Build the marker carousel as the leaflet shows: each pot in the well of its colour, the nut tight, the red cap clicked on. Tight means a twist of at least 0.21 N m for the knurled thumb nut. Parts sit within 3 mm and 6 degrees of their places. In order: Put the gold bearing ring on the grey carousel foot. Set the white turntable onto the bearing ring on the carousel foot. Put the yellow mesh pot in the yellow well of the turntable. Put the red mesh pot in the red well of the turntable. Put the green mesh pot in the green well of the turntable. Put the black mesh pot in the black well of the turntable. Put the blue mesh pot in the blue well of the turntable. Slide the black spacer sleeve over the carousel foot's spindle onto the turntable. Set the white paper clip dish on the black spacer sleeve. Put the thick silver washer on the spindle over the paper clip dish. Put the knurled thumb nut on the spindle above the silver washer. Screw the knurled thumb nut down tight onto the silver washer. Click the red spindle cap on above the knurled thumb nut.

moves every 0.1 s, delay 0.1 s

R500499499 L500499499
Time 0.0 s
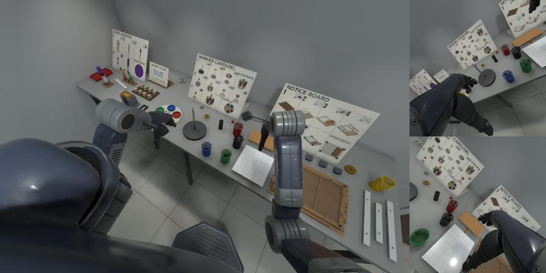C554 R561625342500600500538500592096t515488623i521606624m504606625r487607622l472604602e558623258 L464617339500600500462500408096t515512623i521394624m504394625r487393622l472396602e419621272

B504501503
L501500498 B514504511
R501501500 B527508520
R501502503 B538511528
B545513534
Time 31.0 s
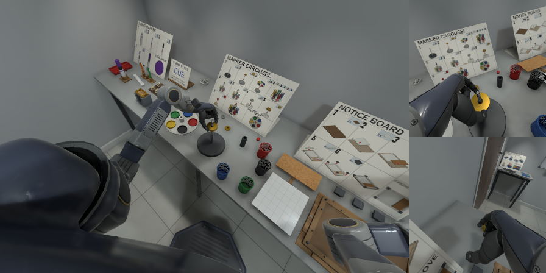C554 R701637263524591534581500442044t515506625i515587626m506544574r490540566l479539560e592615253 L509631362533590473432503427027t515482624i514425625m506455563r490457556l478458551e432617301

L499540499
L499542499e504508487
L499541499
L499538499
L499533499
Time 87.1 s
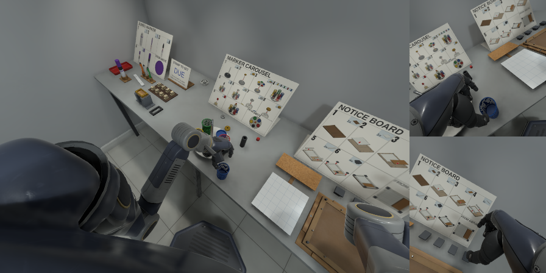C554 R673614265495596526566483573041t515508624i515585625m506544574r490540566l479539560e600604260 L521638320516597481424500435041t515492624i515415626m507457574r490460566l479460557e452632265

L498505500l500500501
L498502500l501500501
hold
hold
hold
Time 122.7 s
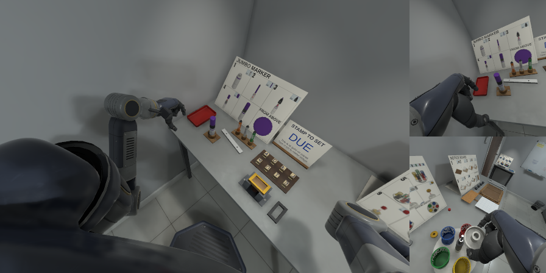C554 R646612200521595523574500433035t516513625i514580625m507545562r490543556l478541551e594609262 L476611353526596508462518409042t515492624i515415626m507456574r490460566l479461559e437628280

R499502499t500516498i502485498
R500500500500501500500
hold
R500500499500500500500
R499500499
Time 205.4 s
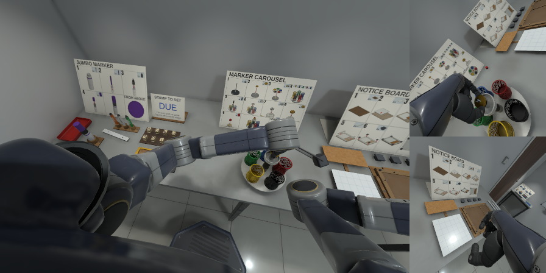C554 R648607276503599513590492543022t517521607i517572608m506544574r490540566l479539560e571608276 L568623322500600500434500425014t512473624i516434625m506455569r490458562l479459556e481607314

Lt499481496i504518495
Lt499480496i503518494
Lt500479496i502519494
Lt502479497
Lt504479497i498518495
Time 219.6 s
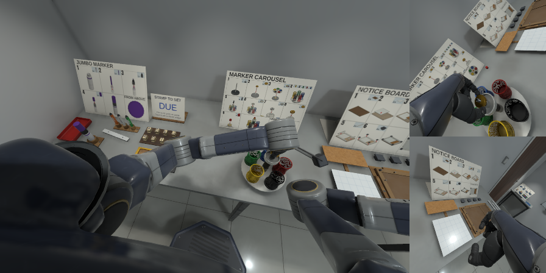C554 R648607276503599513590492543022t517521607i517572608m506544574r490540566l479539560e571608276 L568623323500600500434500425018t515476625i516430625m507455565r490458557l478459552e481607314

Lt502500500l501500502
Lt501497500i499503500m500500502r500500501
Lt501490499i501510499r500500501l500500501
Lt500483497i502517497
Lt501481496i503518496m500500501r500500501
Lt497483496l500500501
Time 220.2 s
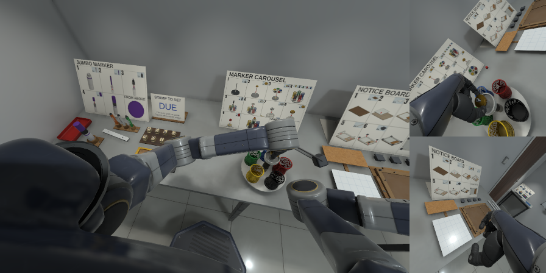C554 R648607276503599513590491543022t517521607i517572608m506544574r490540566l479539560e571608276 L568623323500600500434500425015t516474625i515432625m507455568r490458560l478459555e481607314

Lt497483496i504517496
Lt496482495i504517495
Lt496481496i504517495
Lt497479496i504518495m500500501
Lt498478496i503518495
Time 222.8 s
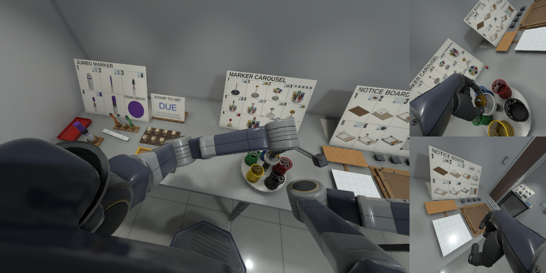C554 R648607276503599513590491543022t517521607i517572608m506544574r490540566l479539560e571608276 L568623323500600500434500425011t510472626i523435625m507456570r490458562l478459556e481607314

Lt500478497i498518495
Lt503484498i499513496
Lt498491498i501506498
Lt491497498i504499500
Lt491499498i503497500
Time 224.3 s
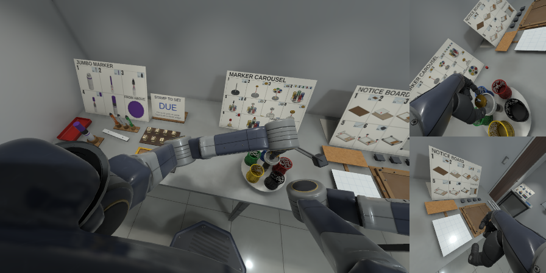C554 R648607276503599513590491543022t517521607i517572608m506544574r490540566l479539560e571608276 L568623323500600500434500425020t514477624i517428626m507457574r490458564l478459558e481607314

Lt500522501i503477500m498482538r500501501
Lt501525500i505475499m500449546r500501501l501500501
Lt500522497i505479497m501445532l501500501
Lt500514497m502461511r500500501
Lm501481500r500500501
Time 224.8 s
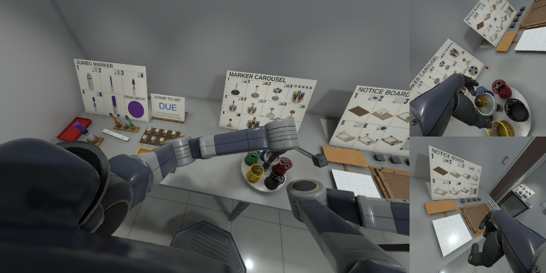C554 R648607276503599513590491543022t517521607i517572608m506544574r490540566l479539560e571608276 L568623323500600500434500425073t515502625i522401626m505426622r490460565l478460559e481607314

Lm500491499
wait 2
Lm500499500
hold
Lt500487502i500507501m500508500
L499500500t500483502i500512501m500512500
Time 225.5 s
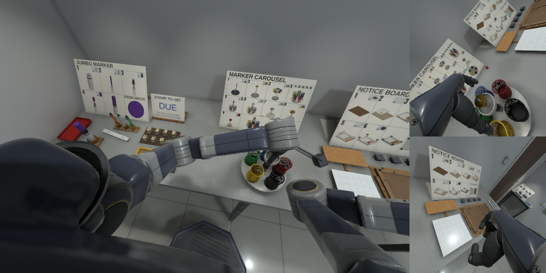C554 R648607276503599513590492543022t517521607i517572608m506544574r490540566l479539560e571608276 L568623323500600500434500425096t515511623i524395625m506394625r490460566l479460559e481607314

Lt500485501i500513500m500512500
L499501499t500490500i500511500m500512500
Lt500490500i500511500m500512500
Lt500489500i500512500m500512500
L499500500t500496500i500510500m500511500
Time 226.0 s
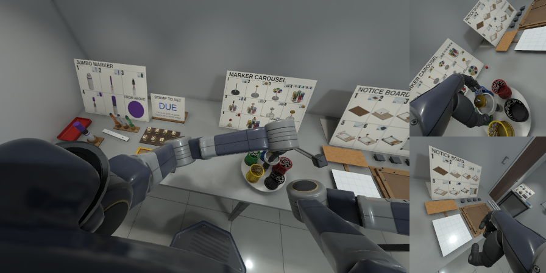C554 R648607276503599513590492543022t517521607i517572608m506544574r490540566l479539560e571608276 L568623323500600500434500425059t515489625i524416626m506415625r490460566l479460559e481607314

Lt500498500i500505500m500505500
Lt500498500i500503500m500504500
hold
Lt500499500i500502500
Lt500498500i500503500m500503500
L499499499499500500500t500496499
Lt501487498i500506499m500506499r500500498l500500498
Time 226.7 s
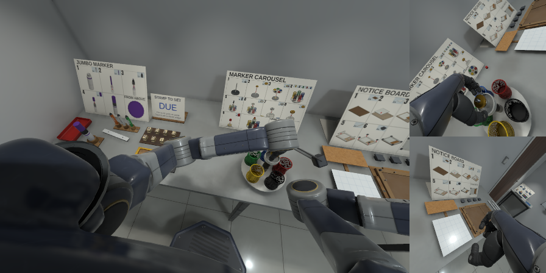C554 R648607276503599513590492543022t517521607i517572608m506544574r490540566l479539560e571608276 L568623323500600500434500425044t515484625i524425626m506424625r490460566l479460559e481607314

Lt500498500i500501500m500501500r500501500l500501500
Lt500499500i500503500m500503500r500500501
Lt499498500i500504500m500504500r500500501
Lt500496500i500505500
Li500505500m500505500
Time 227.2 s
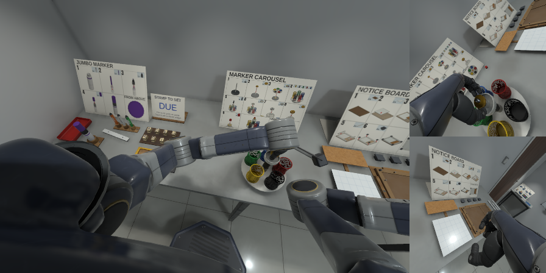C554 R648607276503599513590492543022t517521607i517572608m506544574r490540566l479539560e571608276 L568623323500600499434499425032t515478624i524430625m506430625r490460566l478461559e481607314

Lt500502500i500504500m500504500
L499499500t500502500i500505500m500504500
Lt500501500i500501500m501500500
Lt501491499i500503499m500503499r500500499
Lt501484497i499505498m500506498r500500497l501499498
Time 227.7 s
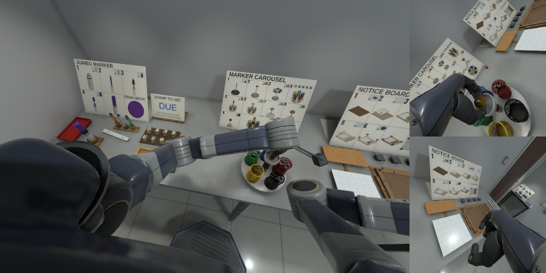C554 R648607276503599513590492543022t517521607i517572608m506544574r490540566l479539560e571608276 L568623323500600499434499425027t515477624i524436626m506434625r490460566l478461559e481607314

Lt501487497l501499497
Lt501486496i499506498m500506497r500500497
Li499507498m500507497r500500497l501500498
Lt501485496i499508498m499508497r500500497l500500498
Lr500500497l500500498
Lt501484496r500500497l500500498
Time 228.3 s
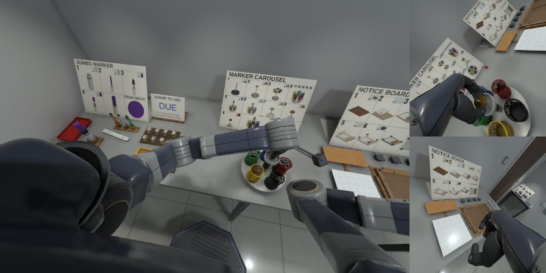C554 R648607276503599513590492543022t517521607i517572608m506544574r490540566l479539560e571608276 L568623323500600499434499425023t515474624i524436625m506435625r490460561l479460555e481607314

Lt501483496i499508498m500508497l500499498
L498499499500506499500r500499498l500499498
L498499500500513499500t501482495m500509497r500499498l500499498
L499499500500516500500t500482495i498509497
L499499499501517500500t499480494i498510496m500509496r500499499l500499499
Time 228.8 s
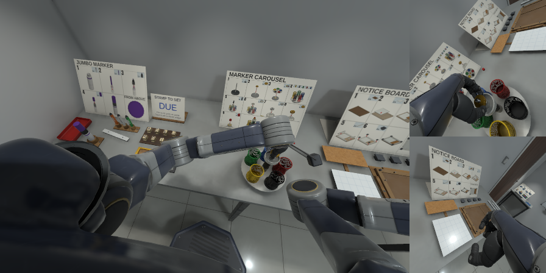C554 R648607276503599513590492543022t517521607i517572608m506544574r490540566l479539560e571608276 L568623323500600499427500432023t517474624i524437625m506436625r490459558l478459552e479608314

L499499499501517500500
L499499499500517500500t496479494i499511497r499499499
L499499499500517500500m500508497r499499499
L499499499500517499500t494480494r499498499
L499499499500517499500
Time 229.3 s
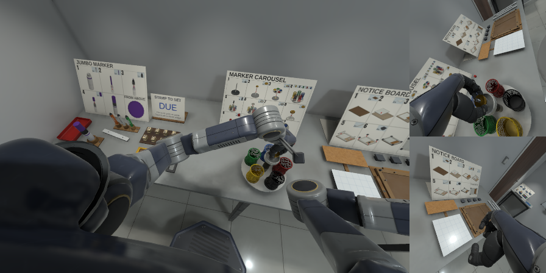C554 R648607276503599513590492543022t517521607i517572608m506544574r490540566l479539560e571608276 L568623323500600500410500457022t520474624i524436625m506437624r490458556l478458551e475607316

L499499499500517500500t492480494e495494507
L499499499500517500500
L499499499500518500500t490480493
L499499499500518500500
L499499498500518500500
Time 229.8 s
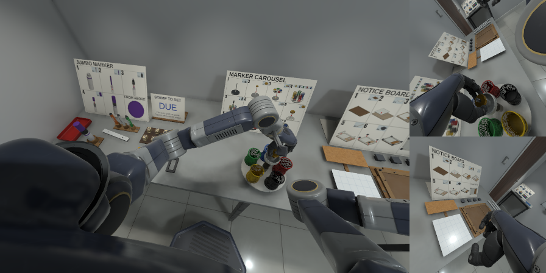C554 R648607276503599513590492543022t517521607i517572608m506544574r490540566l479539560e571608276 L568623323500600500400500490022t516473624i524435626m505438624r489457556l478458551e472605318

L499499497500518500500
L499499497500517500500t495480494i498514495m501505498
L499499497500511500500
hold
hold
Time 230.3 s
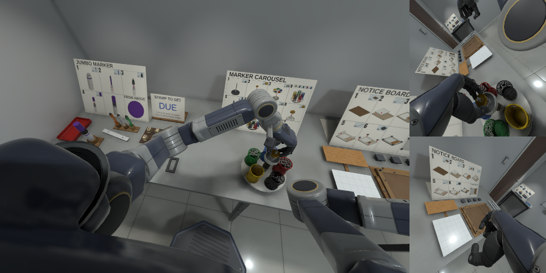C554 R648606276503599513590492543022t517521607i517572608m506544574r490540566l479539560e571608275 L568623323500600501401500515022t516473624i524434626m505439624r489457556l478458551e473603320

Lt495484496i498512497m501503499
L499498496t498494499i499505499m500501500
L499497496t500501500i500499500m500499500
Lt500502500i500498500m500498500
L499497496t499503500i500497500m500497500
L499496497t499503500i500496500m500497500
Lt499510499i500491499m501487499r500501502l500500502
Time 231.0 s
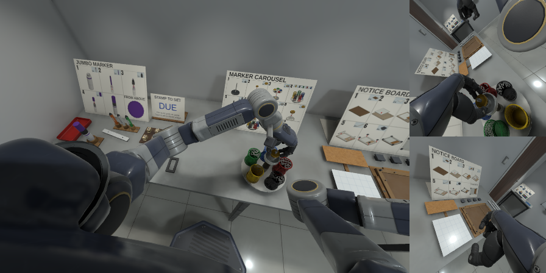C554 R648607276503599513590492543022t517521607i517572608m506544574r490540566l479539560e571608275 L568623323500600500401500515027t517476625i524432626m505436625r489457556l478458551e473603320

Lt499507500m501487500r500502506l500501504
Lt499504500m501491500r500501504l501503504
Lr501503504l501502505
Li499500500r501502504l500500503
Ll500499503
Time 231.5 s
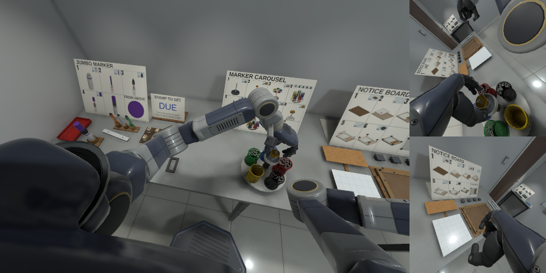C554 R648607276503599513590492543022t517521607i517572608m506544574r490540566l479539560e571608276 L568622323500600500401500516047t515484624i524422625m506422625r490459561l478461556e473602321

Rt500500501i500501502 Lr500500502l500500502
Rt501495508i499508510 Lr499499502l501501502
Rt501484516i498520517
Rt499473515i499526513
Rt500474507i500520505 Lr500500501
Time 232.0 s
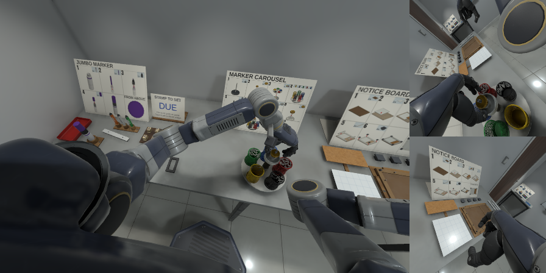C554 R648607276503599513590492543041t518510620i515589623m506544574r490540566l479539560e571608276 L568622323500600500401500516046t515484624i523422625m506422625r490460566l479461560e473602321

Rt498483500i501509500
Rt498493499i500505499
Rt498497500
hold
hold
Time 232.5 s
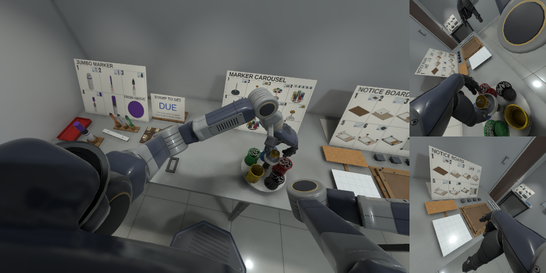C554 R648607276503599513590491543072t515488623i515605624m506544574r490540566l479539560e571608276 L568622323500600500401500516046t515484624i523422625m506422625r490460566l479461560e473602321

hold
hold
R495504510500498500500t500508502i500489502 L498487499
R491510522499495500500t500514502i500484502 L496474501499499500500
R487515533498492500500t500514501i500485501 L485468507498493499500
R485518541498491500500i500489500 L472470514498487498500e482495507
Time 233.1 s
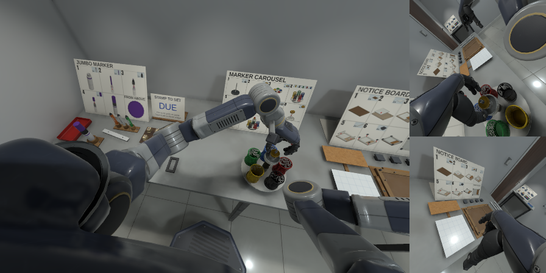C554 R647609280502599513589492546061t515494624i515595626m506544574r490540566l479539560e568609275 L568617323500600500401500515046t515484624i523423625m506422625r490460566l479461560e474600322

R484519544498491500500i500490500 L465481517498484498500e473503503
R483519544498490500500i500489500 L463492518497482498500
R484520544499490500500t500502498i500489500 L463499518497482498500
R485520545499490500500t500508500i500488500 L463501518497482498500
R484520545498490499500t500511500i500494500 L464502517498482497500
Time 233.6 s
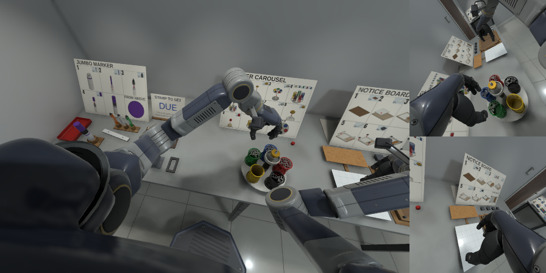C554 R640619301500600509580495560042t515504625i515579626m506544574r490540566l479539560e558614272 L553608331504600496401504488046t515484624i523422625m506422625r490460566l479461560e461604322

R484520544498490499500t500511500i500495500e490499501 L464502518498482497500
R484520543499490500500t500510500e493497504 L463503518498482497500
R484520544499490500500t500510500 L463503517498482497500
R485520544499491499500t500502499i500496499 L464502517499483497500
R485519544499491499500t501505499i501492498m500500498r500500498l500501498 L465502517499483498500e482510483
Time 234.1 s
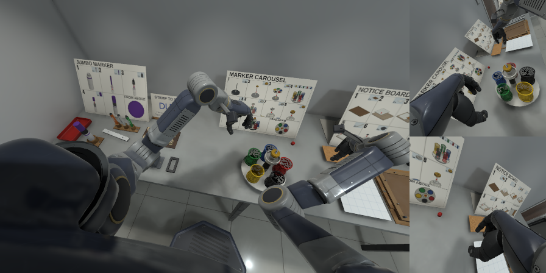C554 R630631329498600505566497575021t515520625i515569626m506544574r490540566l479539560e554613273 L531610342513599495413509452046t515484624i523423625m506422625r490460566l479461560e448613312

R485520544499490499500t500501500i500499500m500500501r499500500l500501500 L464503517499482498500
R485520544499490499500t500505500i500498500m500499500r500500499l500500499 L464503517500482497500
R485521543499490499500t500508499i500496499m500500497r500500497l500500498 L464502517500483497500
R487522540499491499500t500501500i500503500m500500501r500500501l500500501 L465502516500483497500
R490523531499493499500 L465502516500483497500
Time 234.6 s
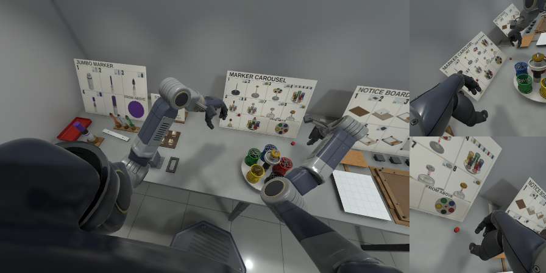C554 R622643353499600501550500586012t515526624i516563625m507543573r490540564l479539558e556609277 L512611352520598499434513426046t515484624i523423625m506422625r490460566l479461560e440620300

R494522520500496499500m500500502r500500502l500500502 L466502516500483497500
R498517508501498499500 L471501513501485497500
R500511501i499501500 L478501509501489498500
R501505498 L485501506501493499500e496501495
R501502498 L491500504500495500500
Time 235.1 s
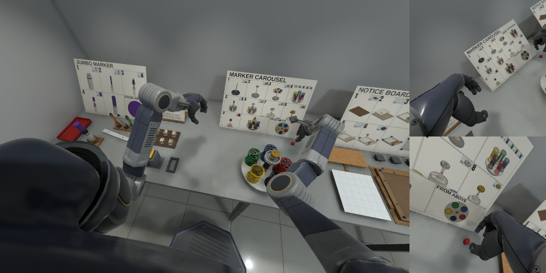C554 R618654363500600500544500590016t515525624i515568625m507544574r490540566l478539560e559606279 L495613360526596506458517411046t515484624i523422625m506422625r490460566l479461560e439624291

L496500501500498500500
hold
R500499499 L500499499
hold
hold
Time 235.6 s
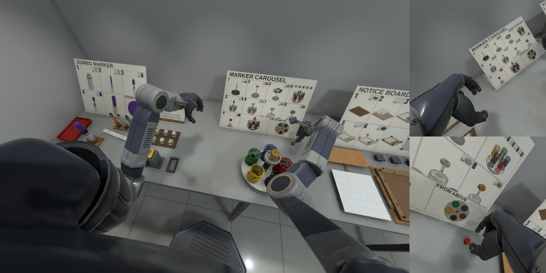C554 R618655363500600500544500590016t515525624i515568625m507544574r490540566l478539560e559607279 L493613361526596507462517409046t515484624i523423625m506422625r490460566l479461560e438624290

hold
L501500498
R500498498 L502500498
hold
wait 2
R500506499
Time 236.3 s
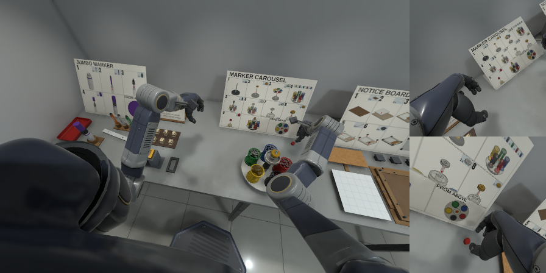C554 R618654363500600500544500590016t515525624i515568625m507544574r490540566l478539560e559607279 L493613361526596507462517409046t515484624i523422625m506422625r490460566l479461560e438624291

R500514499
R501521499
R501523500
R501519499
R500511499
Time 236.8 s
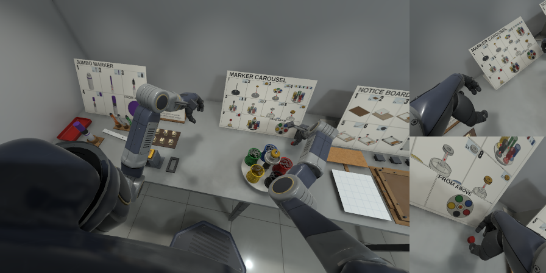C554 R619661363500600500544500590016t515525624i515568625m507544574r490540566l478539560e561608278 L493613361526596507462517409046t515484624i523422625m506422625r490460566l479461560e438624291

R500504499500500501500
hold
R500499498
hold
Rt500504500i500497500
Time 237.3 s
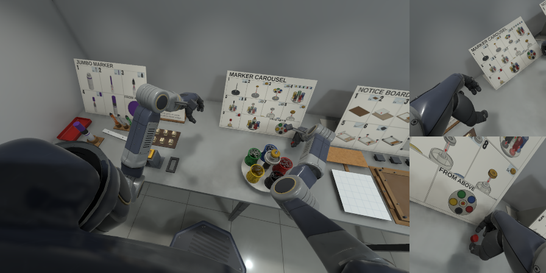C554 R619666363499600500544501590016t515525624i515568625m507544574r490540566l478539560e562608278 L493613361526596507462517409046t515484624i523422625m506422625r490460566l479461560e438624291

Rt500505500i500496500
R500499499i500496500
Rt500504500i500496500
Rt500504500i501496500
Ri501496500
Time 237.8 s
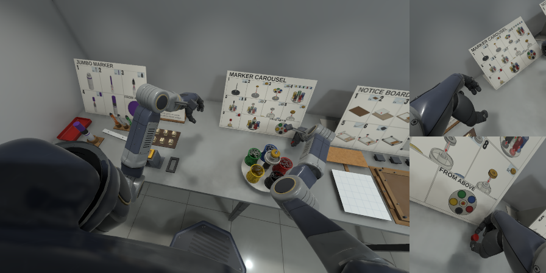C554 R619666363499600500544501590009t515530624i515564625m507544574r490540566l478539560e562608278 L493613361526596507462517409046t515484624i523423625m506422625r490460566l479461560e438624291

Rt500504500i501496500
Rt500505498i500495498l501500499
Rt501511496i501489496m500500497r500500497l501500497
Rt501516494i502484494
R499497499m500500497r500500497l501500497e497497503
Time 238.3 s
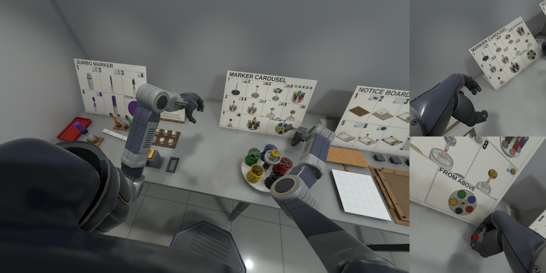C554 R619666363499600500544500590005t515533624i515561625m507544573r490540565l479539559e562608278 L493613361526596507462517409046t515484624i523422625m506422625r490460566l479461560e438624291

R497487497m500500497r500500497l500500498
R494475494m500500497l500500498
R485467486m500500497r500500497l500500498
R475463478
R470464473500500500500m500500497r500501497l500501498
